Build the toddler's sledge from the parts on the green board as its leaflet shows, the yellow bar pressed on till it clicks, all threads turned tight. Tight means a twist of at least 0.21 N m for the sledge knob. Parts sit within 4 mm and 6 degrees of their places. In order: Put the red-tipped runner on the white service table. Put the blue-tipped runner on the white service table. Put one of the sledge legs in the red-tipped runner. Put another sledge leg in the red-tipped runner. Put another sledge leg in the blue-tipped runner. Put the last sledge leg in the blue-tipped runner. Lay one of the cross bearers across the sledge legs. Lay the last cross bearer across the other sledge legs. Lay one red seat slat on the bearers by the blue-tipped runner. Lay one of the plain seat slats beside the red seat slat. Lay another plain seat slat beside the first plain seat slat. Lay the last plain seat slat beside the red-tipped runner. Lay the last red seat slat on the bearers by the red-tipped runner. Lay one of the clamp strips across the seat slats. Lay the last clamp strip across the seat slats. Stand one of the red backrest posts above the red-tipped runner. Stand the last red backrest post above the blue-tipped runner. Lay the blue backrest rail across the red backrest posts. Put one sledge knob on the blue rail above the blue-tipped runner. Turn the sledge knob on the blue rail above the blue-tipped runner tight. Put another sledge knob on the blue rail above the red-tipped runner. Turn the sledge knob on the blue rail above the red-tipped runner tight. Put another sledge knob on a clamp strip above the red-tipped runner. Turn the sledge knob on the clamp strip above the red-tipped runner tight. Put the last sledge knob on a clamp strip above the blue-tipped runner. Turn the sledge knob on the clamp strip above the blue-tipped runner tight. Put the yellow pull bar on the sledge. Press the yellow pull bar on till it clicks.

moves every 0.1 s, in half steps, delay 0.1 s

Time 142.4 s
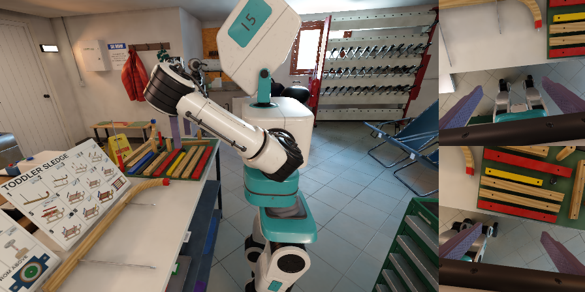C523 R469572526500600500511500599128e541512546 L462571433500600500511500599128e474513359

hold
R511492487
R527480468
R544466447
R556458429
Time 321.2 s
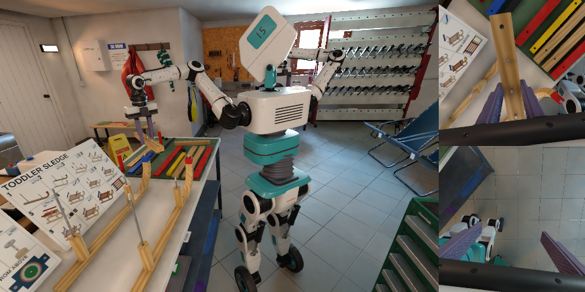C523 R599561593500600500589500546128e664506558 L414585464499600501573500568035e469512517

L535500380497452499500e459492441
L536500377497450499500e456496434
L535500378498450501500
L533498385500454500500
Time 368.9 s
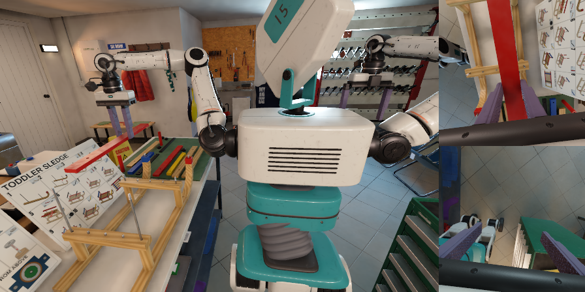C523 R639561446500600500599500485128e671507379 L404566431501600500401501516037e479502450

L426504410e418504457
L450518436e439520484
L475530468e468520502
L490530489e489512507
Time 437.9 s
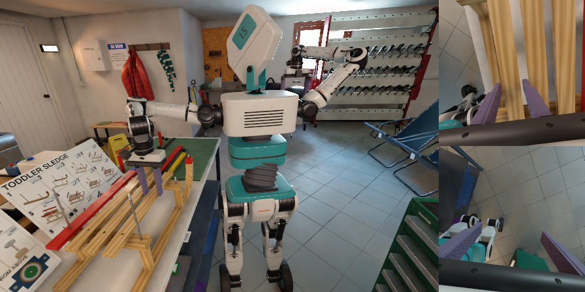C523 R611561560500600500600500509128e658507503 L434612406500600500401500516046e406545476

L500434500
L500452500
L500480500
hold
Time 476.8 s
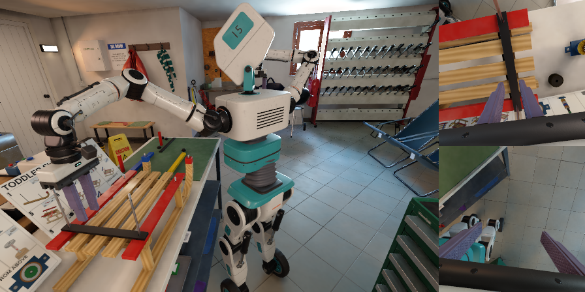C523 R558561581500600500581500558128e628506556 L404596363500600500478500403032e424516435

L475472556500554500500e518470539
L473470558500556500500e518472539
L471470559501556498500e518474537
L471472559501556498500e518476532
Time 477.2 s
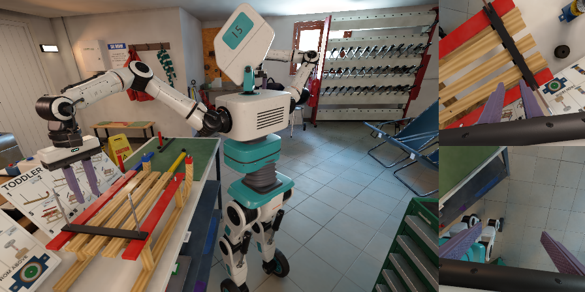C523 R558561582500600500581500558128e628506556 L398590375499600500442499419032e427510444

L471472559502556500500e520478532
L473470558502556501500e513488536
L471470557500558502500e506496540
L471474557500556500500e510492532
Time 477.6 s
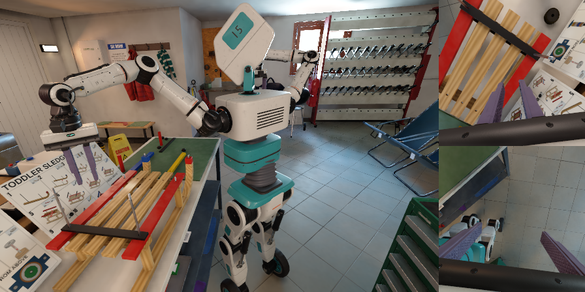C523 R558561582500600500581500558128e628506556 L392583388500600500413500451032e431506452

L471476559501556498500e517486525
L473478558502556500500e516488521
L473482558502556500500e506500532
L471488559500556500500e503504530
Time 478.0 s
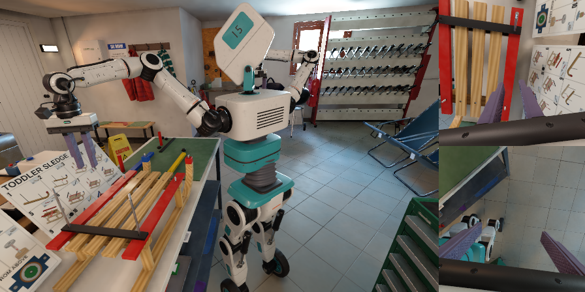C523 R558561582500600500581500558128e628506556 L386577401500600500400500494032e434503459

L471492557500556500500
L473496556502556500500
L473498558502556501500
L471500559500556502500
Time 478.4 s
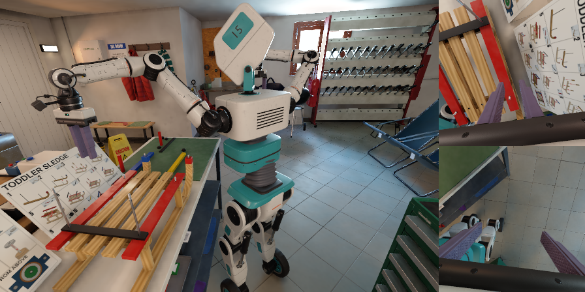C523 R558561582500600500581500558128e628506556 L380575414501600500407501537032e435504464

L471500557500556500500e500508523
L473500556500556500500
L473500556502556500500
L471500559502556500500
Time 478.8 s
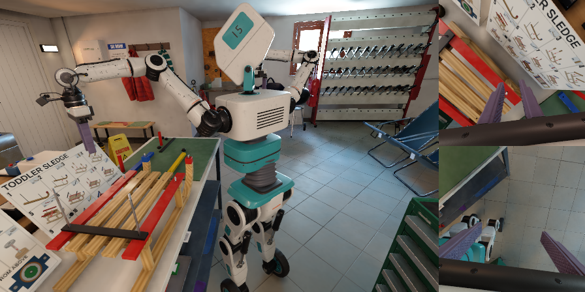C523 R558561582500600500581500558128e628506556 L374575427500600500432500573032e436505469

L471500559500556500500e495514520
L473500558500556500500
L471500559502556501500
L471500557502556501500
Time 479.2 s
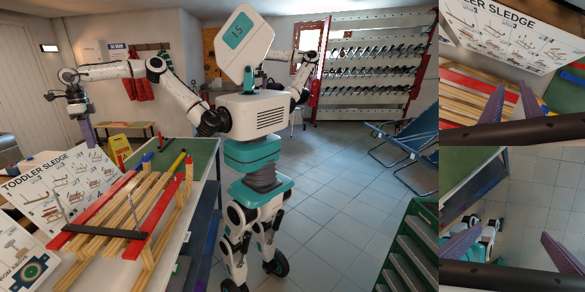C523 R558561582500600500581500558128e628506556 L367575440501600500470501595032e435507473

L473500556500556500500e489518513
L473500558500556500500e487520514
L471500559500556502500
L473502556502556501500
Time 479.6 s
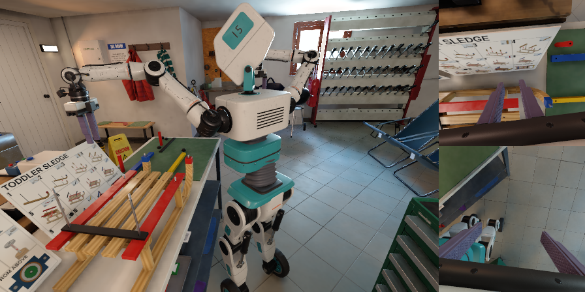C523 R558561582500600500581500558128e628506556 L361575453501600500514500599032e433511475

L471500557502558500500
L471500557500556500500
L471502557500556502500
L473500558502556501500
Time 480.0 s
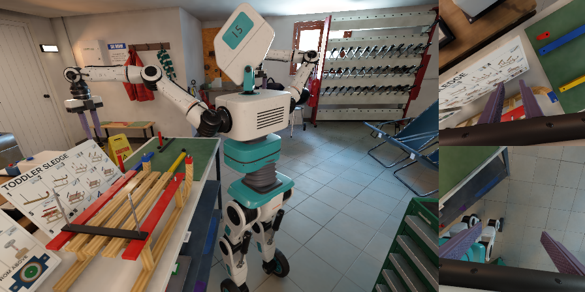C523 R558561582500600500581500558128e628506556 L355575466500600500555500584032e429515475

L473500556502554500500
L475500548500546500500
L480502536500536500500
L491500521502520501500
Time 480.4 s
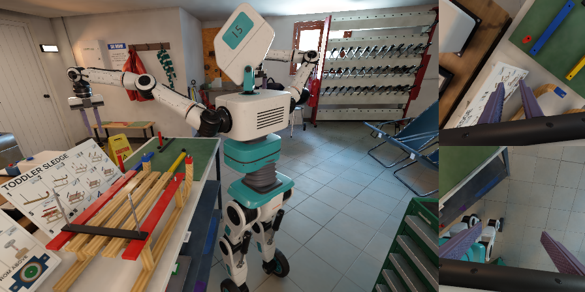C523 R558561582500600500581500558128e628506556 L349575479501600499586500552032e420527470

hold
hold
hold
B500500499
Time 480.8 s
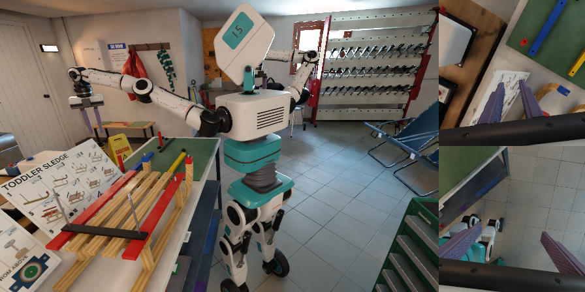C523 R558561582500600500581500558128e628506556 L348575481500600500588500547032e420527471

B500500493
B500500483
B500500470
R502500501 L501500504 B500500458
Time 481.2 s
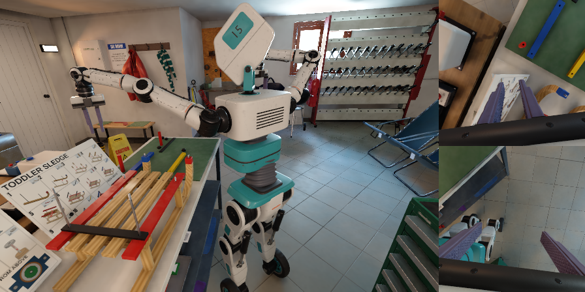C523 R561561581500600500583500556128e630506554 L348575486500600500589500545032e420527474

B500500448
R502500499 B500500440
L501498502 B500500433
R502500499 B500500429
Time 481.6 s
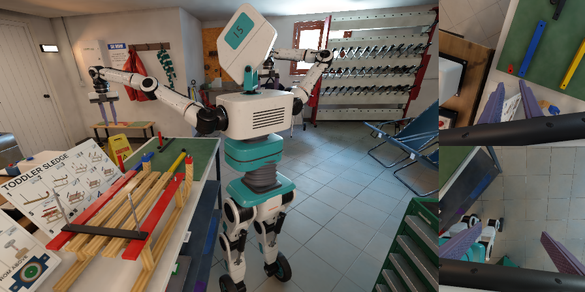C523 R578561577500600500590500543128e642507540 L353576516500600500595500531032e422527493

B500500427
B500500426
B500500428
B500500432
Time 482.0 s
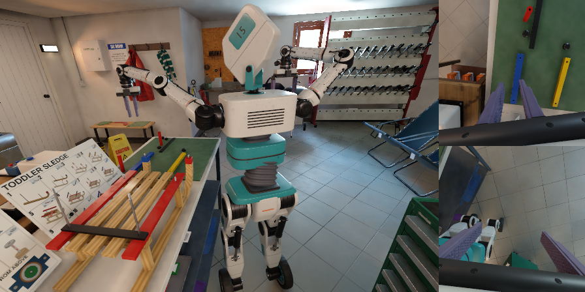C523 R600561567500600500598500521128e654507516 L368575558500600500600500508032e429527520

B500500438
B500500446
B500500456
R499500502 L497500500 B500500467
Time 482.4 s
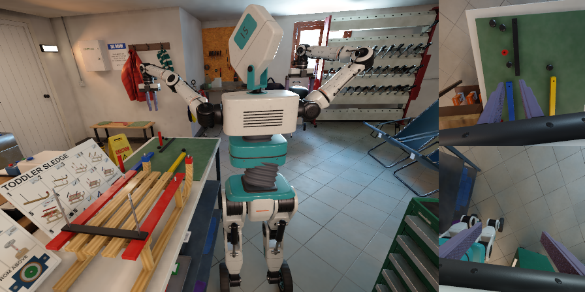C523 R618561554500600500600500502128e661507493 L388575591500600500599500489032e441527541

L496500499 B500500479
R497500500 L497502498
R497500500 L497502498
hold
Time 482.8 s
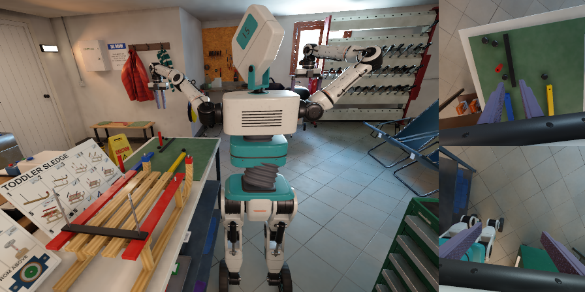C523 R623561549500600500600500495128e662507485 L396575601500600500598500482032e446527548

hold
hold
L500534500
L497572498
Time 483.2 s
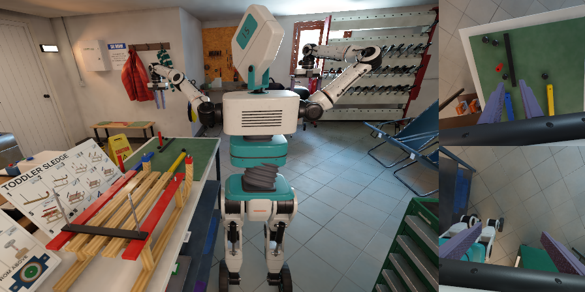C523 R623561549500600500600500495128e661506486 L395576601500600501598500482032e448527549

L497600498
L496616495e530516523
L496626495e519526522
L496626495500498500500e509540522
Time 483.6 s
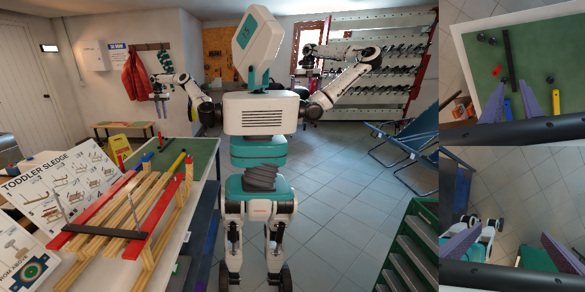C523 R623561549500600500600500495128e661506486 L395596600500600500598500482032e453529553

L495626496e504550518
L497622498e496554515
L497598498e496550512
L498570496e503546512
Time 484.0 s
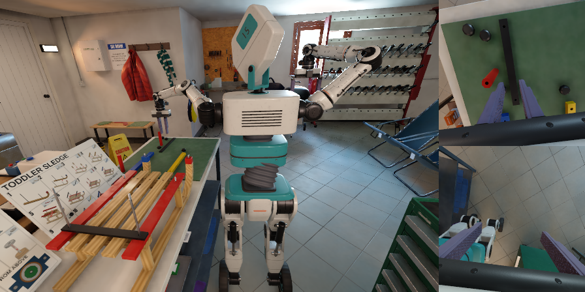C523 R623561549500600500600500495128e661507486 L394625599500600500599500483032e454540557

L500536497
L500512500
hold
hold
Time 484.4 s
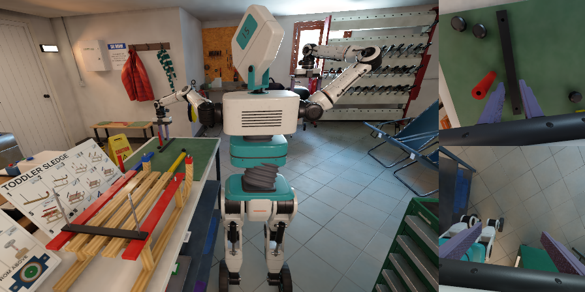C523 R623561549500600500600500495128e661506486 L394634599500600500599500483032e454546559

L500520500
L502540501
L502544501
L500536500
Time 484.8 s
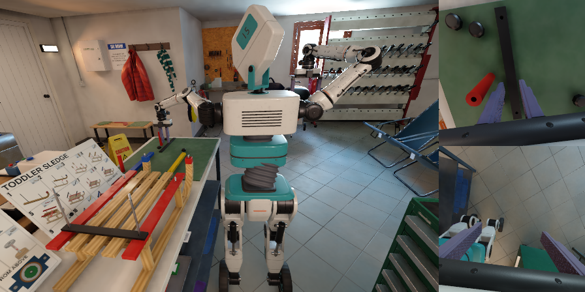C523 R623561549500600500600500495128e661507486 L394640599500600500599500483032e454549559

L500530500
L500528500
L500518500
hold
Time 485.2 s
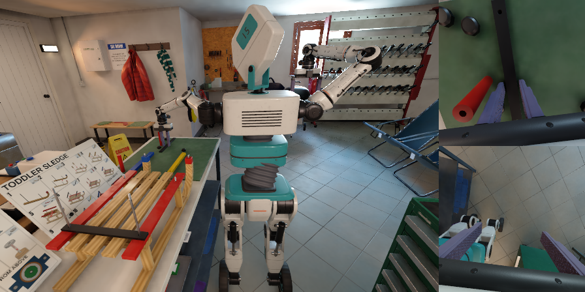C523 R623561549500600500600500495128e661506486 L394647599500600500599500483032e453554559

hold
L502500501500500500468
hold
L500500500
hold
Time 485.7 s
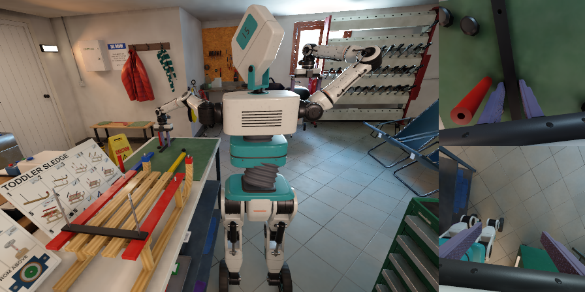C523 R623561549500600500600500495128e661507486 L394647599500600500599500483032e453554559

hold
hold
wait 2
L500476500
L500454500e507464498
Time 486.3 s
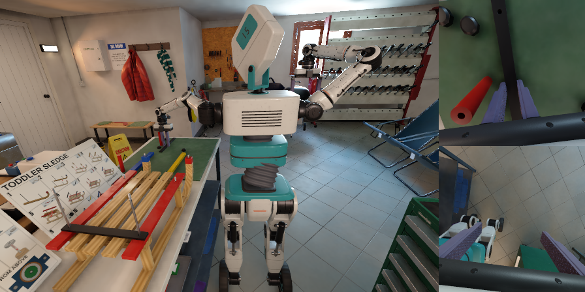C523 R623561549500600500600500495128e661506486 L394647599500600500599500483023e453554559

L502446501e505460496
L500454500
L498474499
hold
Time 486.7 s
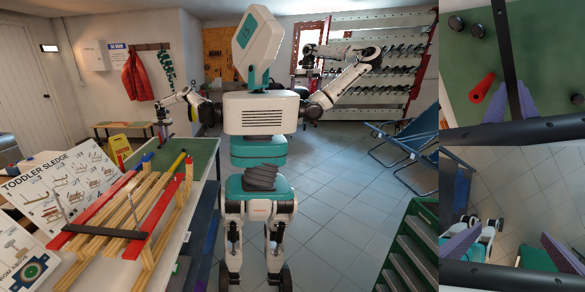C523 R623561549500600500600500495128e661506486 L394636599500600500599500483023e454547559

hold
L507488470500490500500
L519476436500480500500
L528466411502472501500e554424498
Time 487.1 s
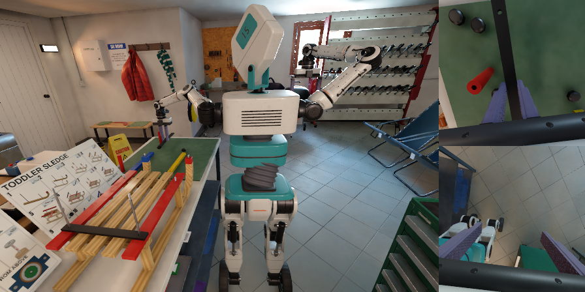C523 R622561549500600500600500495128e661506486 L395634594500600500599500488023e456544559

L533462391499466502500e550422490
L533460381497464500500e545428484
L533458381497464498500e540438480
L531458383497464498500e534444478
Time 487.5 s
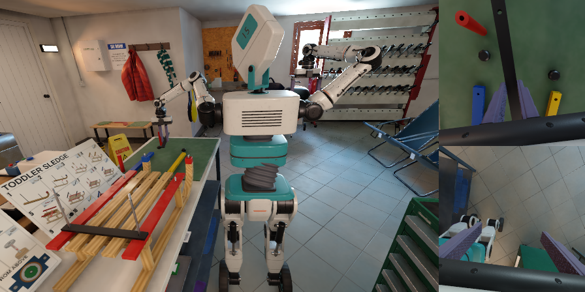C523 R623561549500600500600500495128e661506486 L403625567499600501598500518023e470523556

L531460383498464499500e530450477
L534460383498464499500e527454475
L534460383498464499500e522458474
L531458383497464498500e517464475
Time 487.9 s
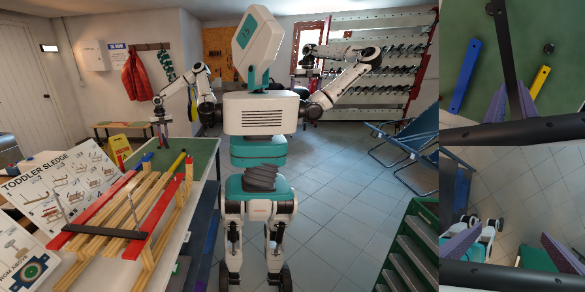C523 R623561549500600500600500495128e661506486 L409617544499600501591500541023e475514551

L531458383497464498500e512468474
L531460383497464500500e508470473
L530460382497464500500e502472474
L531458380498464499500
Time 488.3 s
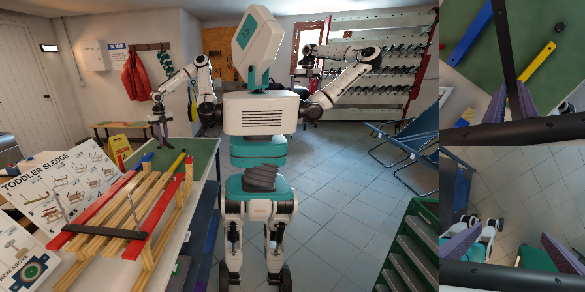C523 R623561549500600500600500495128e661506486 L416608518499600501576500565023e478506545

L531458380498462499500
L530460382497462498500
L530460382496464499500e472480471
L531458380496464499500e465478463
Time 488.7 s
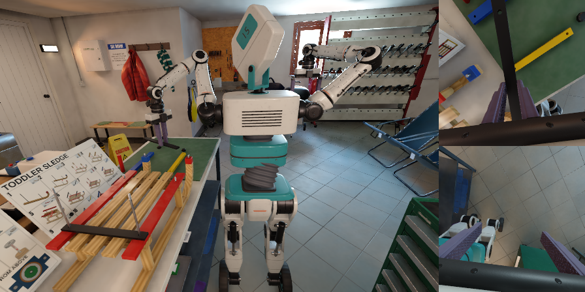C523 R623561549500600500600500495128e661506486 L424598489499600502552499585023e473499536

L532458379497464498500e459480458
L531458380497464498500e445488460
L529460386496466499500e427502467
L523466404496470499500e421514478
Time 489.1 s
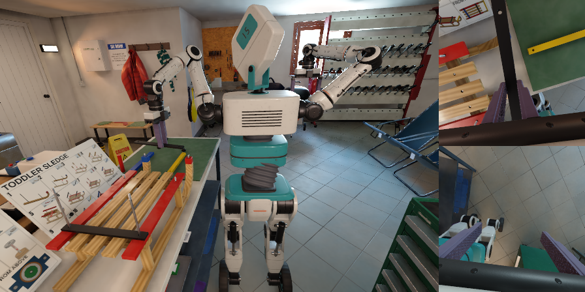C523 R623561549500600500600500495128e661507486 L431590466500600502530498595023e465495528

L517474428497478498500e439516478
L509484459e468508486
L504494485497498500500
L500498497
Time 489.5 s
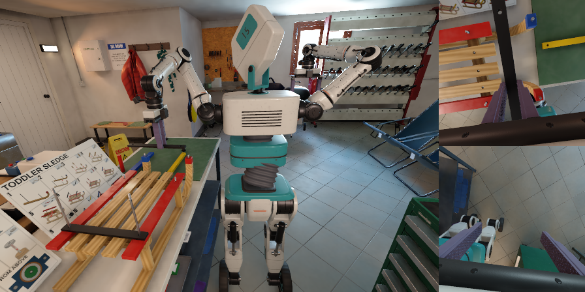C523 R623561549500600500600500495128e661507486 L434586454500600501518499598023e453497523

hold
hold
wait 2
L498500499
hold
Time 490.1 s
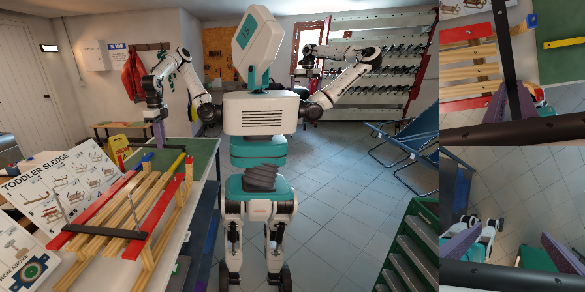C523 R623561549500600500600500495128e661506486 L434586454500600500517500598023e453497523

hold
hold
L497516475e462510481
L493534447500498500500e424524457
L487548427e405536437
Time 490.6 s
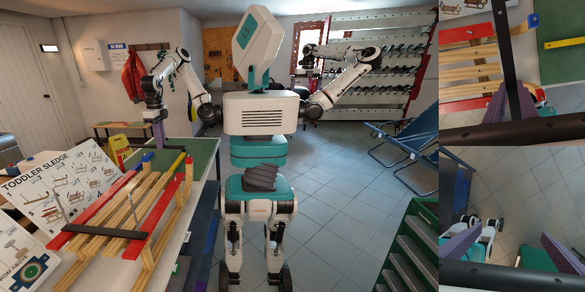C523 R623561549500600500600500495128e661507486 L433588450500600500517500599023e444499518

L487552422e402548430
L491544436e422548443
L494530455e448542463
L496520472e466532479
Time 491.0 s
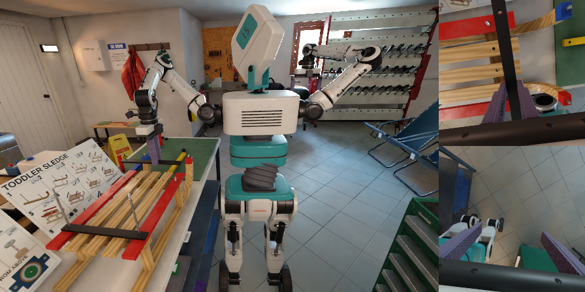C523 R623561549500600500600500495128e661507486 L431599435500600501517499599023e427509505

L497516480e475524483
L498516483e479522484
L497516485e481522485
L497518488e481522488
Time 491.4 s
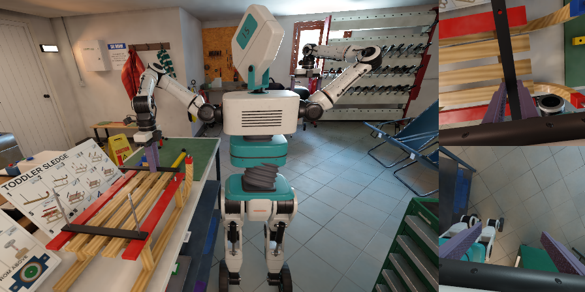C523 R623561549500600500600500495128e661506486 L430602431500600500517500599023e423513502

L498518489e483520489
L499512494
hold
hold
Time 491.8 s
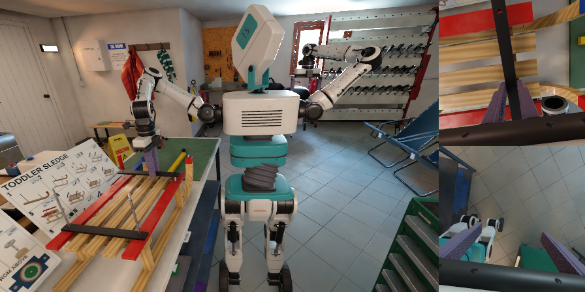C523 R623561549500600500600500495128e661506486 L430606429500600500517500599023e419517500

hold
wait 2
L500502500
L500504500e492514501
L500508500e486522502
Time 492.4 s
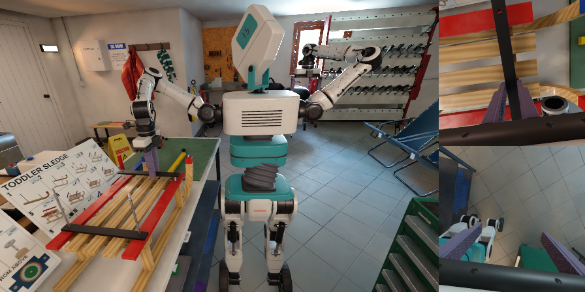C523 R623561549500600500600500495128e661506486 L430606429500600500517500599023e420517500

L500508500e489520502
L500508500e490518500
L500508500e490520500
L500506500e492514501
